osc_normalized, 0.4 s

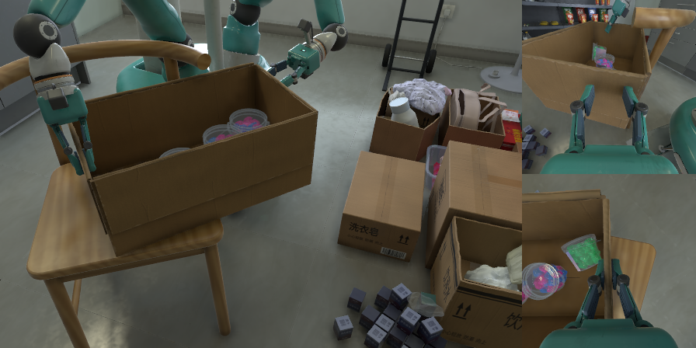R 251 -708 549, 42 -25 -87, -53 -85 -1, 8. L 399 -235 548, -31 -93 -22, -95 32 0, 48. Camera 820 -1068 1010, -37 68 -63, 88 48 0

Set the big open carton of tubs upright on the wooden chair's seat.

[-0.193, -0.237, -0.007, 0.000, -0.013, -0.047, 1.00, -0.107, -0.261, 0.003, -0.042, 0.020, 0.018, 0.00]
